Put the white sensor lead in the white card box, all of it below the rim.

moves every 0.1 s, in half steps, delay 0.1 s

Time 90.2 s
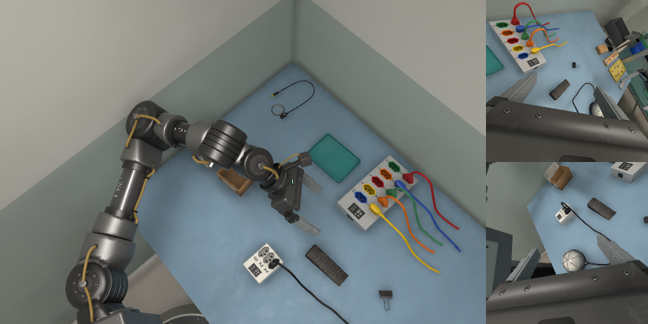C567 R525749238455562564589535528110e544726135 L522739315567566467487467406110e425716364

hold
R500498500 L500498500
R500492500e500492500 L500492500e500492500
R500484500e500484500 L500482500e500484500
R499474499e500474500 L500474500e500474500
R499468499e500468500 L499468499e500466500
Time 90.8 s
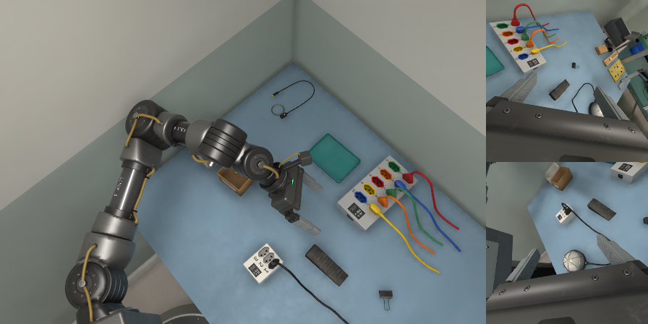C567 R525746238455562564589535528110e544723135 L522737315567566467487467406110e425713364

R499460499e500460500 L499460499e500458500
R500454500e500454500 L500454500e500454500
R500446500e500448500 L500446500e501450499
R500446500e500448500 L500444500e501450499
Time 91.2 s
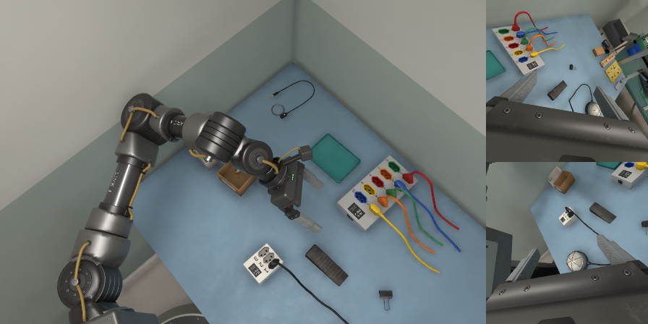C567 R525738238455562564589535528110e544713135 L522728315567566467487467406110e425704364

R500452500e500456500 L500450500e503456500
R500456500e500458500 L500456500e503460500
R500458500e500458500 L500460500e500458500
R500458500e500458500 L500460500e499458501
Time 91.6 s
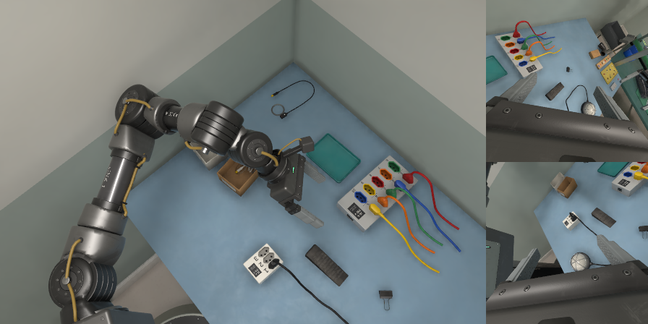C567 R524728238455562564589535528110e545704136 L522718315567566467487467406110e426695363

R500454500e500456500 L499454499e500454500
R500458500e500460500 L499458499e500458500
R499464499e500464500 L500464500e500462500
R500462500e500460500 L500462500e500462500
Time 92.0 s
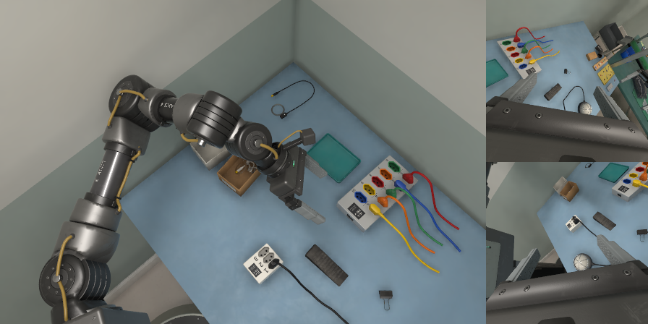C567 R525719238455562564589535528110e545696136 L522710315567566467487467406110e426686363

R500458500e500458500 L500458500e500458500
R500454500e500456500 L500454500e500456500
R499462499e500462500 L499462499e500462500
R500460500e500458500 L499460499e500460500
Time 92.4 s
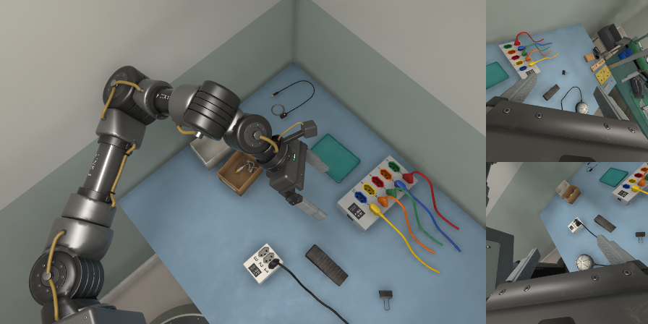C567 R524711238455562564589535528110e545688136 L522701315567566467487467406110e426678363

R500456500e500456500 L500456500e500456500
R500454500e500454500 L501454501e500454500
R499454499e500456500 L500454500e500454500
R500456500e500456500 L499456499e500456500
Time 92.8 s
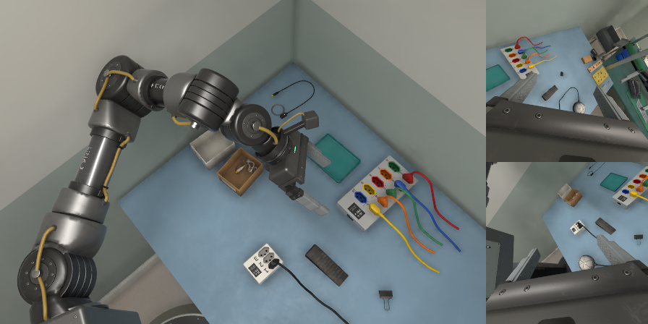C567 R525702238455562564589535528110e545678136 L522693315567566467487467406110e426669363

R500458500e500458500 L499458499e500458500
R500458500e500458500 L500458500e500458500
R500456500e500456500 L501454501e500456500
R500458500e500458500 L500458500e500458500
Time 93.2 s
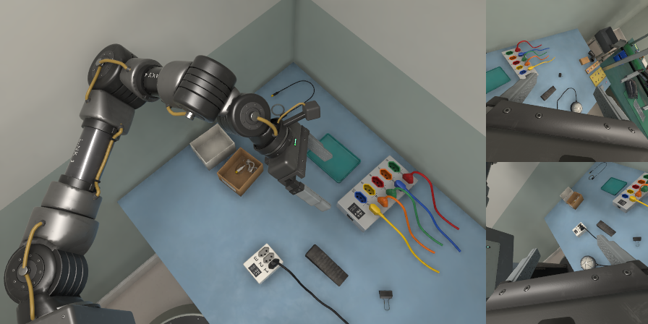C567 R525693238455562564589535528110e545670136 L522684315567566467487467406110e426660363

R499460499e500460500 L499460499e500460500
R499456499e500456500 L499456499e500456500
R500452500e500452500 L500452500e500452500
R500450500e500452500 L500452500e500452500
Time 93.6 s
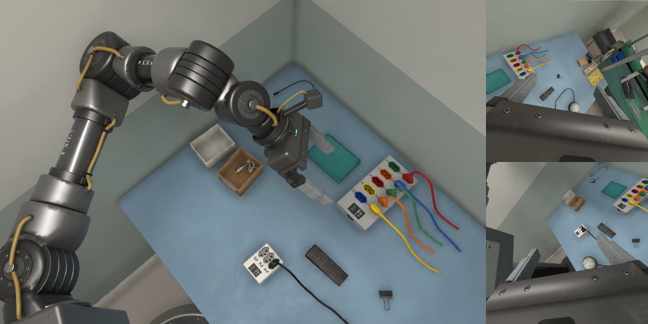C567 R524684238455562564589535528110e545661136 L522675315567566467487467406110e426651363

R500456500e500456500 L500456500e500456500
R500458500e500458500 L500458500e500458500
R500458500e500458500 L500458500e500458500
R500460500e500460500 L500460500e499460501
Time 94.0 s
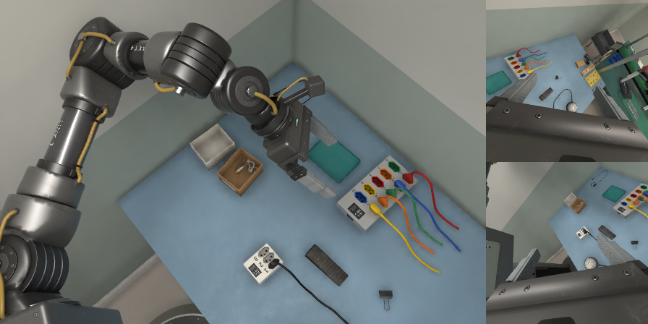C567 R525675238455562564589535528110e545652136 L522666315567566467487467406110e426642363

R499468499e499464499 L499468499e499464501
R499478499e500472497 L499476499e499472501
R500486500 L500484500e499484501
Le500494500
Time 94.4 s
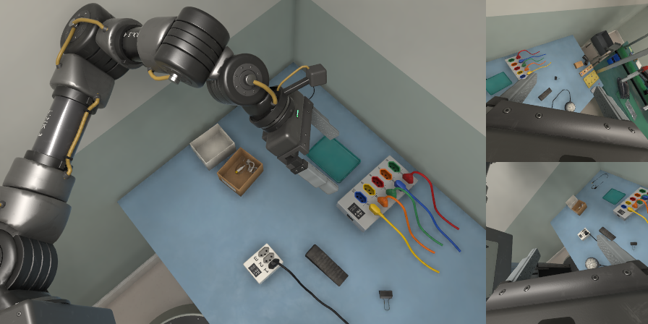C567 R524669238455562564589535528110e544646135 L522660315567566467487467406110e425636364

hold
hold
hold
hold
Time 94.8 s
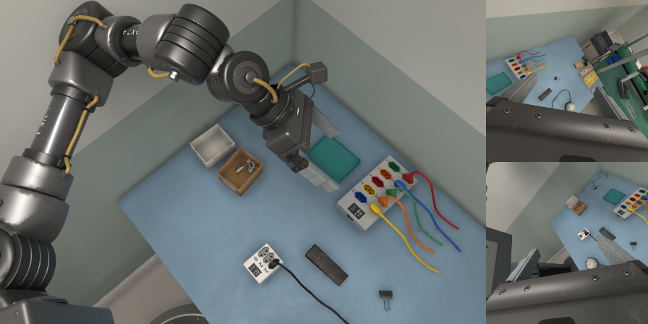C567 R525669238455562564589535528110e544646135 L522660315567566467487467406110e425636364

hold
L501498499
L505500494500502497500
L514502488500504494500
L521504481500506492500e517524497
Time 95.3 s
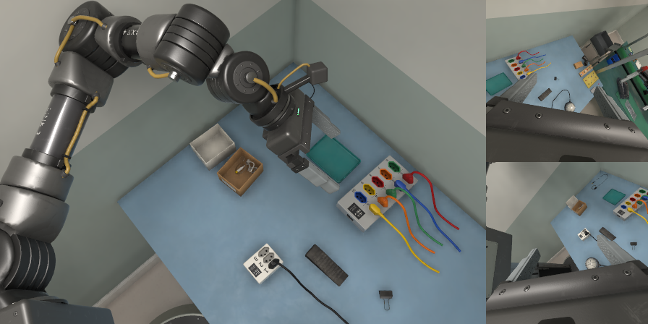C567 R525669238455562564589535528110e544646135 L523660314568566467486468407110e426637363

L526504475500508489500e524530492
L533508468500508486500e528538491
L539508465498510484500e532546489
L543508461498510482500e536560485
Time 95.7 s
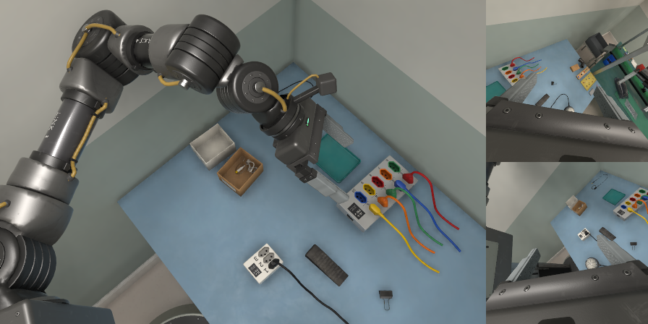C567 R525669238455562564589535528110e545646136 L529661309571560463478469408110e432644362

L544512462495508479500e532570484
L547512462494504478500e529576481
L546516466492502476500e530584474
L547516470489500476500e523598470
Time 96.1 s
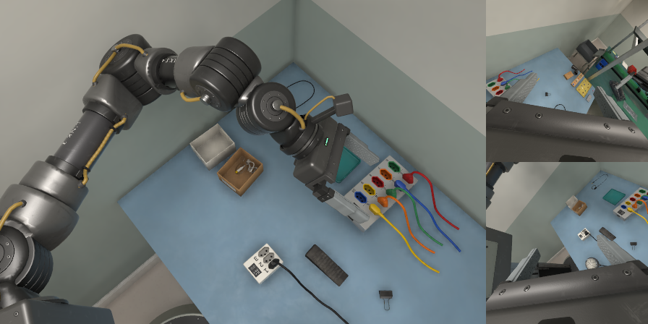C567 R525669238455562564589535528110e544646135 L538663301577548457469470410110e439659358

L545524482488494478500e517606464
L542530493487488479500e510612457
L538538506487484482500e500616450
L532550522485478483500e490620444
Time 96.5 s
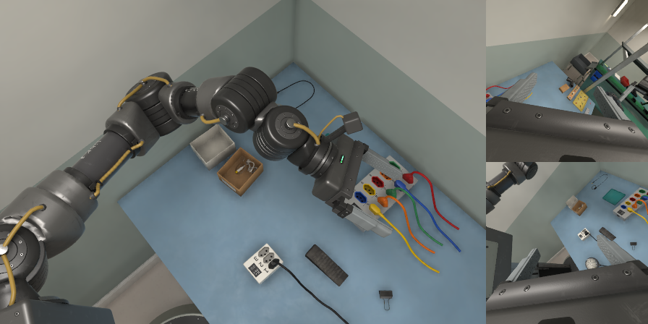C567 R525669238455562564589535528110e544646135 L548668298585532458468468411110e441681349

L525566538486472489500e478622438
L514582552486468495500e468620432
L503598564486464500500e458614425
L489618575489460506500e447610419
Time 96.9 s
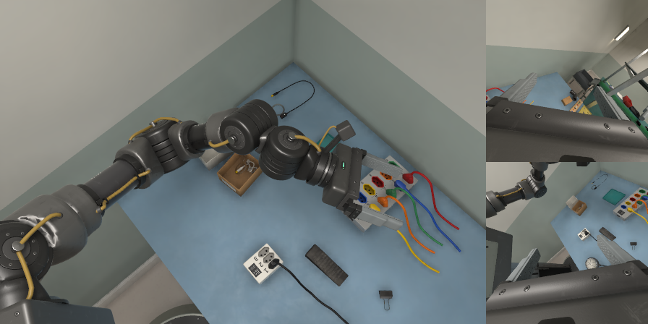C567 R525669238455562564589535528110e544646135 L552683307593523473484460410110e436705336

L471630589492458512500e440600418
L452640606496454518500e433590417
L427648627501448525500e428578419
L398658640505444535500e424566420
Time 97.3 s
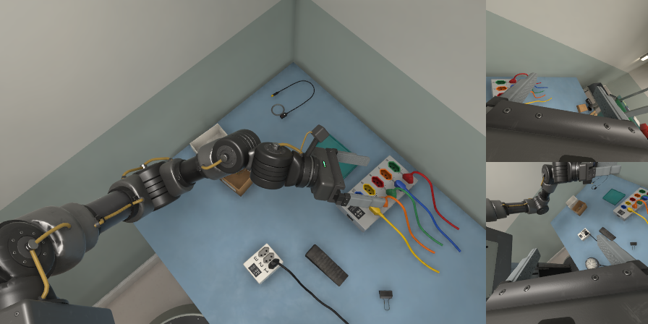C567 R525669238455562564589535528110e544646135 L545710326595532500515456412110e423723320

L368662639507446542500e423556424
L344660625506452549500e426546427
L330652601503458552500e430536431
L328636577500464550500e436526440
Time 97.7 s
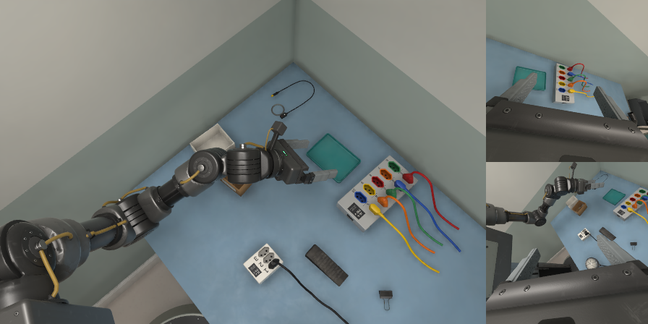C567 R525669238455562564589535528110e544646135 L517743353575558532556470423110e407733305

L336618554497470547500e441520446
L351598535494476541500e451514456
L375574522494482533500e459508467
L400554513495486526500e468506475
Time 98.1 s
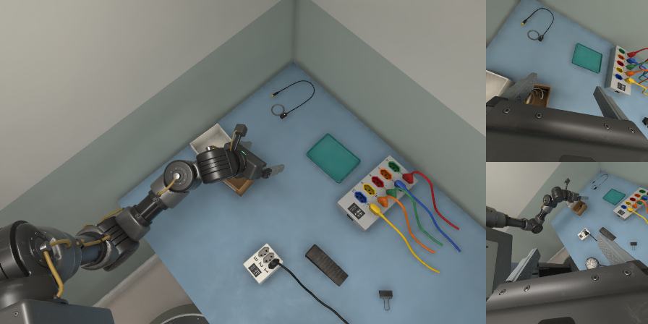C567 R525669238455562564589535528110e544646135 L484766362547578541576488436110e397736295

L432534508496490518500e478502485
L465516502
L490504502499498504500
hold
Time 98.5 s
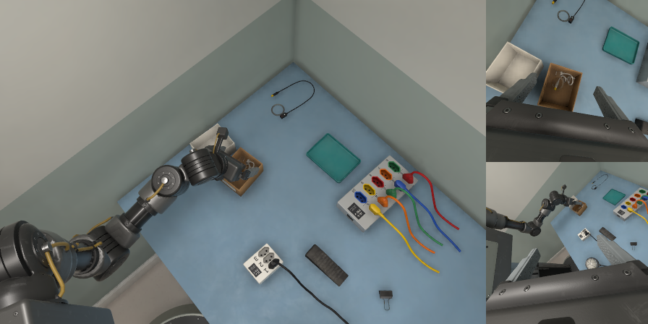C567 R525669238455562564589535528110e544646135 L472773363536584541580495441110e394737292

hold
hold
hold
hold
L506506500497504497460
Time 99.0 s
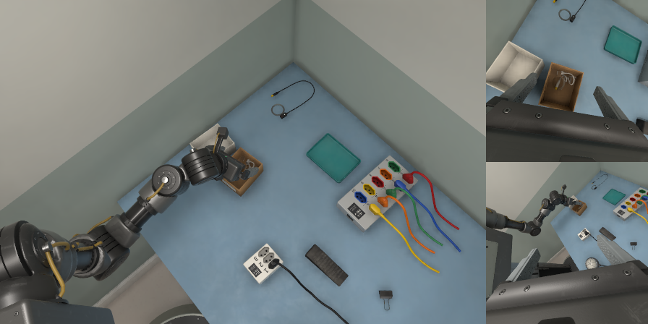C567 R525669238455562564589535528110e544646135 L472773364535584541581495441110e394737293

L510514498496508496460
L513518498494510495460
L513518498494510495500
L511520497493510493500
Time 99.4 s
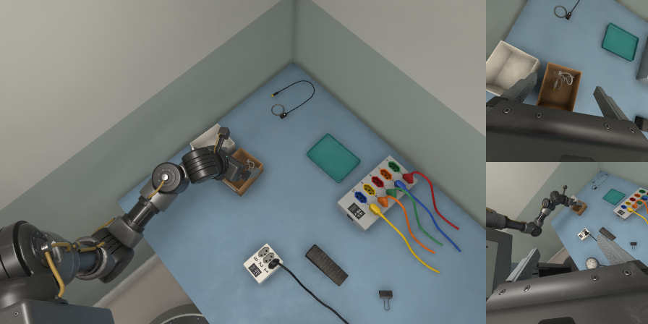C567 R525669238455562564589535528110e544646135 L474776363540584537577491437110e399737291

L513518498493508493500
L511518497494508495500
L513520498494510495460e518500504
L511528503496506496460e511500505
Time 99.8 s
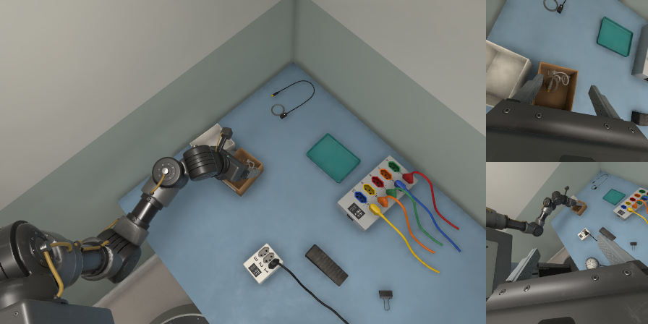C567 R525669238455562564589535528110e544646135 L476780363545584530573485433074e402737291

L511538505499502499460
L509544508500500500468e485494522
L507546510e482492530
L507544510
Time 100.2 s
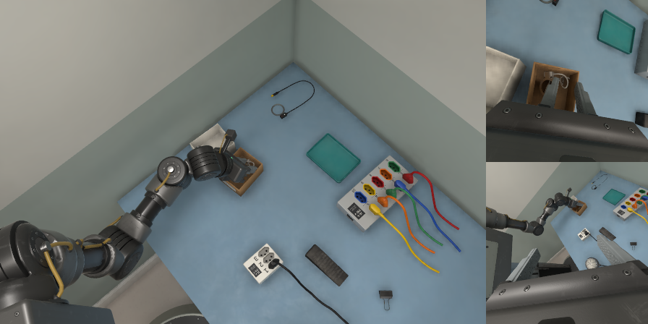C567 R525669238455562564589535528110e544646135 L479787364547584528571483432021e401736295

L506540508
L504522504
L501508501
hold
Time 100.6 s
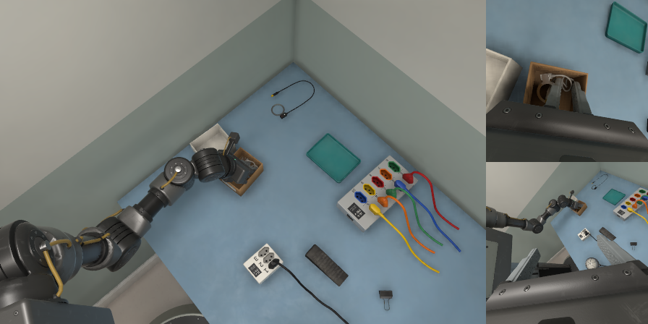C567 R525669239455562564589535528110e544646135 L480794366547584528571483432021e401736297

hold
L500498500500500500479
hold
L500500500
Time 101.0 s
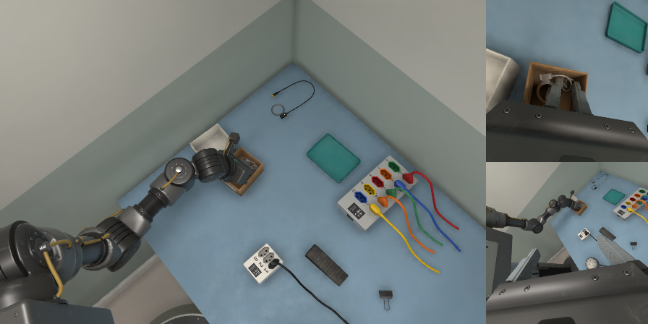C567 R525669238455562564589535528110e544646135 L480794366547584528571483432017e401736297

hold
hold
hold
hold
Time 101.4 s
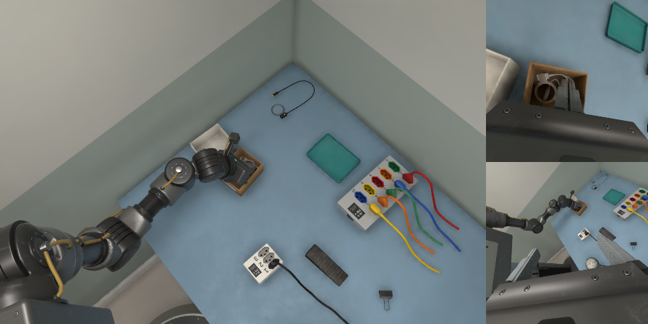C567 R525669238455562564589535528110e544646135 L480794366547584528571483432002e401736297

hold
hold
hold
hold
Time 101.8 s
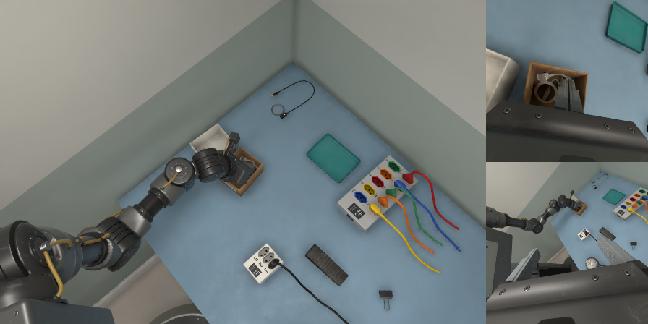C567 R525669238455562564589535528110e544646135 L480794366547584528571483432002e401736297

L499476499
L496450496
L493424496504498501500e497504486
L491408497510496504500e501506482
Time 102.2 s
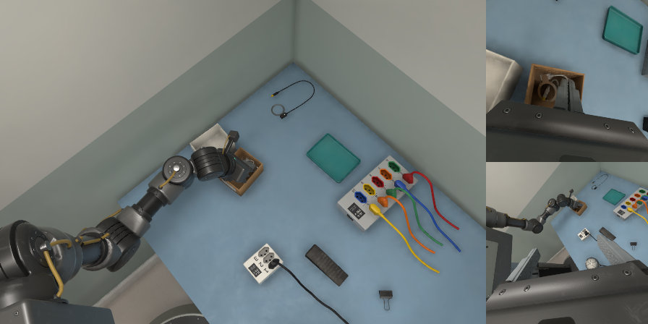C567 R525669239455562564589535528110e544646135 L479787365547584529571483432002e400736296

L493398499516494504500e495504485
L493394502520490505500e486500498
L492396506524490506500e471496516
L485400513523490508500e461490538
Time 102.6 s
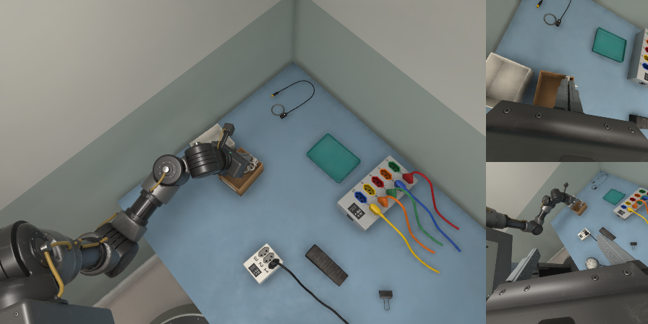C567 R525669238455562564589535528110e544646135 L478767365542581541575494434002e397736295

L465418531520490508500e471490533
L448438550514490505500e493496510
L434466564509492505500e518504487
L430486568504494504500e531506482
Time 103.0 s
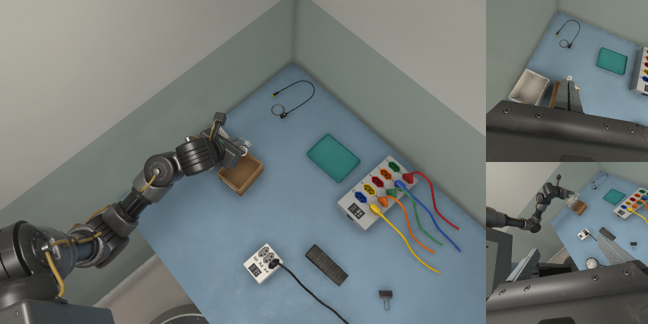C567 R524669238455562564589535528110e544646135 L469751372536577553579505439002e395736298

L427502571502496504500e520500502
L428508567503496503500e495494523
L448520550e463490528
L470532526501498501500e448492520
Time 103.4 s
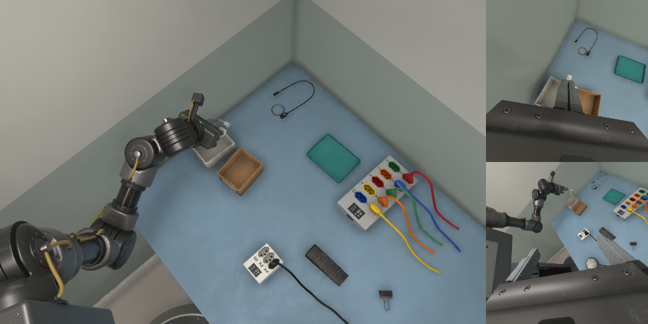C567 R525669238455562564589535528110e544646135 L455752386532577556581508442002e395735300

L489522509e462494511
L497508500
hold
R501500499
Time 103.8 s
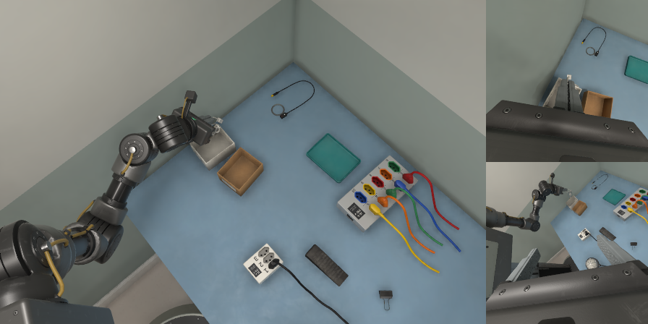C567 R524669238455562564589535528110e544646135 L453756388532576556581509442002e390734301

hold
hold
L499500501
hold
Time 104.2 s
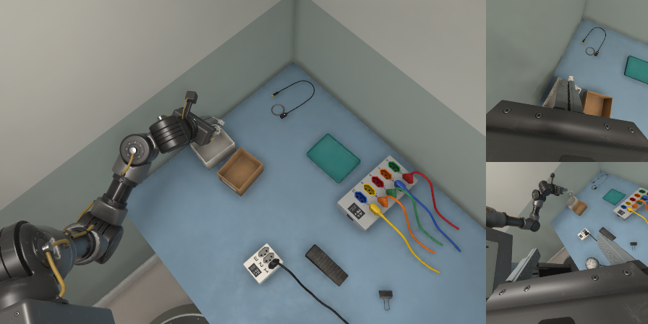C567 R524669238455562564589535528110e544646135 L453756388532576556581509442002e390734301

hold
hold
hold
hold
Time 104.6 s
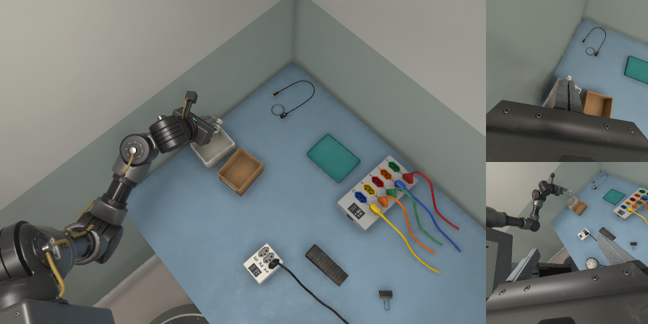C567 R525669238455562564589535528110e544646135 L453756388532576556581509442002e390734301

hold
hold
hold
hold
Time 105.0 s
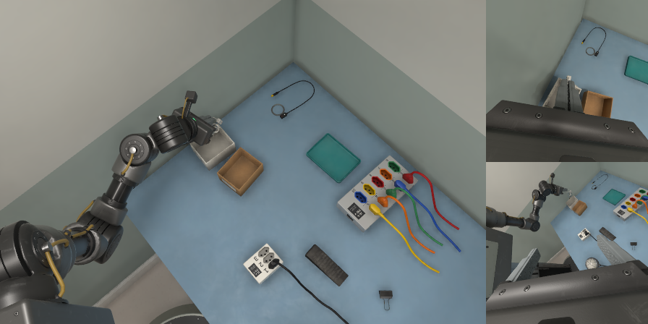C567 R524669238455562564589535528110e544646135 L453756388532576556581509442002e390734301

hold
hold
hold
hold
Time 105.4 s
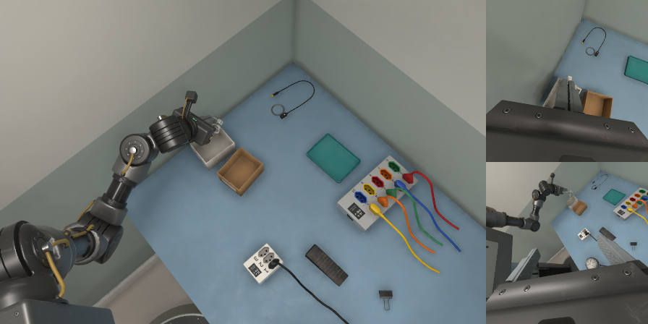C567 R525669238455562564589535528110e544646135 L453756388532576556581509442002e390734301

hold
hold
L496526496496500502500
L490552493493500504500
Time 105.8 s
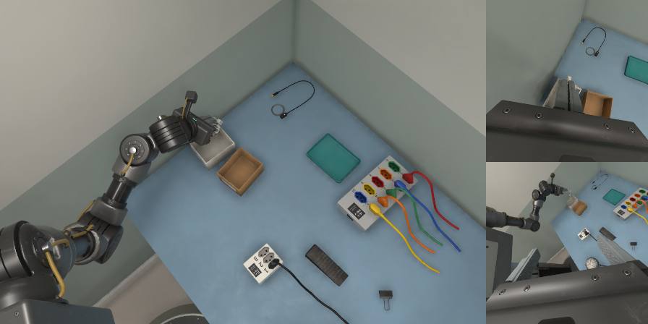C567 R525669238455562564589535528110e544646135 L453756388532576556581509442002e390734301

L487572490490500505500e476496496
L486576489490502505500
L488578489490502505500e473492511
L490576493490500505500e475490520
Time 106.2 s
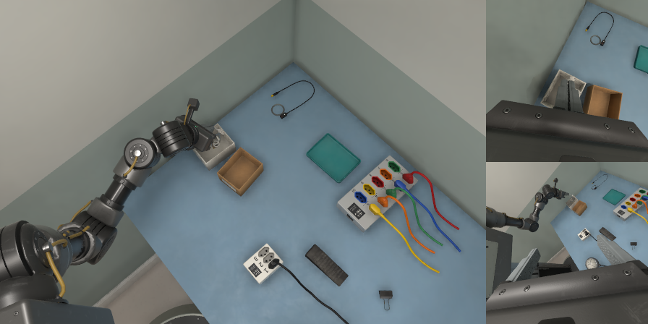C567 R524669238455562564589535528110e544646135 L451771386529581551581507441002e384733302

L494572497490500505500
L498566496492500503500
L499558499
L500554497
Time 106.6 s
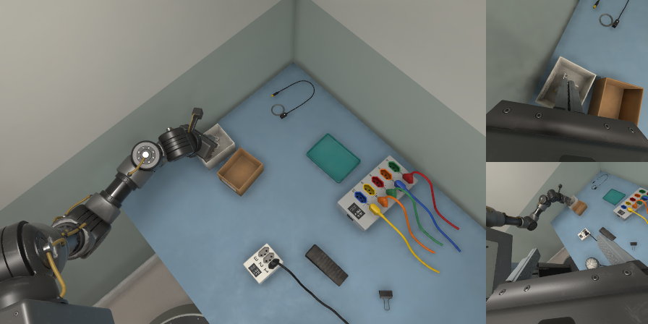C567 R524669238455562564589535528110e544646135 L450785385527585545580506441001e383732305

L501550499
L499544499e493492516
L499526501e493492516
hold
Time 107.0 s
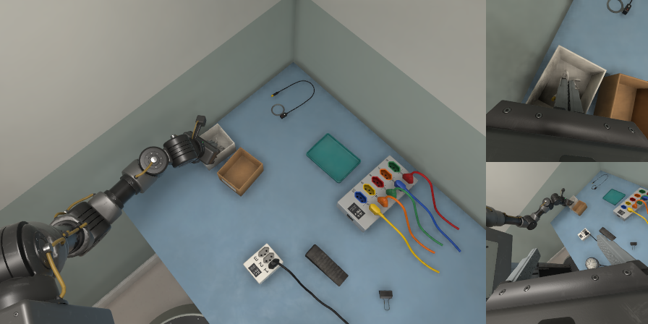C567 R524668238455562564589535528110e544646135 L449794385527585546581506441001e382730307

hold
hold
hold
hold
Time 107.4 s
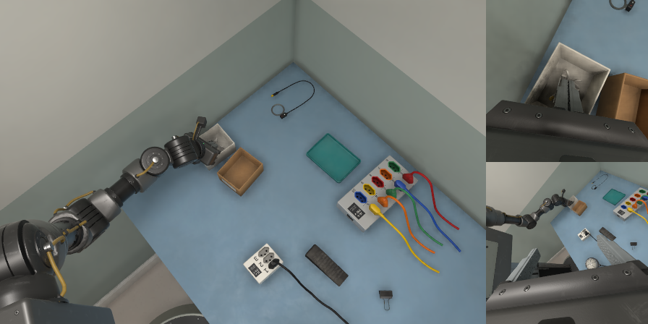C567 R525669239455562564589535528110e545646135 L450795386527585545580506441001e382730308

L499500499500500500519
hold
hold
hold
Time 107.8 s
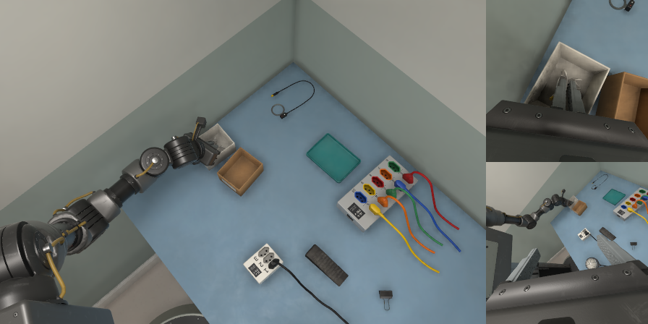C567 R524669238455562564589535528110e544646135 L450795385527585545580506441020e382730307

hold
L500480497
L497456494
L497434489
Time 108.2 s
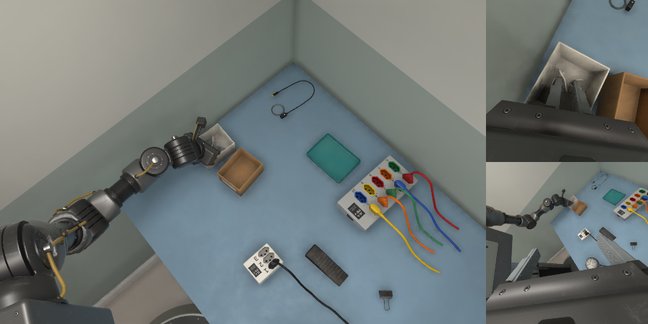C567 R525669238455562564589535528110e544646135 L450793385527585545580506441020e381730307

L495424479e494508480
L496418460e502514466
L496418444e514520450
L494428442e528522447
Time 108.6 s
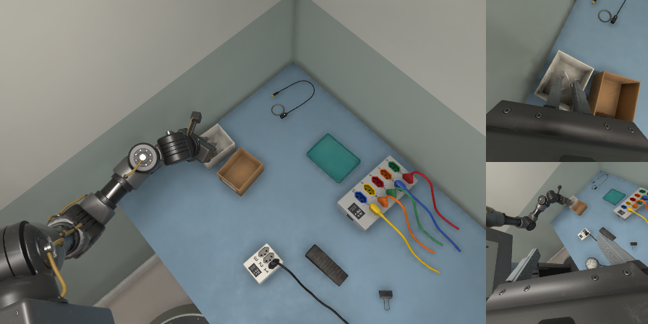C567 R524669239455562564589535528110e544646135 L449777379527585546580506441020e380733300

L494444451e542520449
L496466469e540514466
Le525506485
L500500497
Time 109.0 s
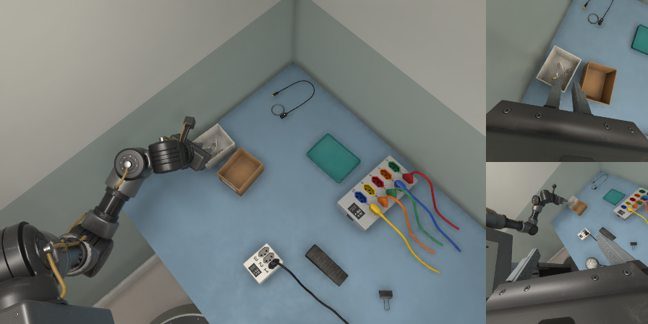C567 R525669238455562564589535528110e544646135 L448767370527585546580506441020e386736293

hold
hold
hold
hold
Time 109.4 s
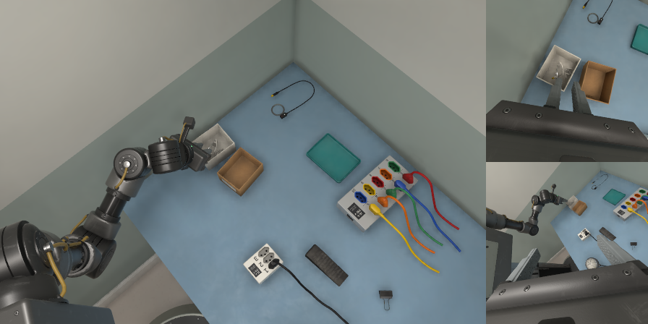C567 R524669238455562564589535528110e544646135 L448767370527585545580506441020e386736293

hold
hold
hold
hold
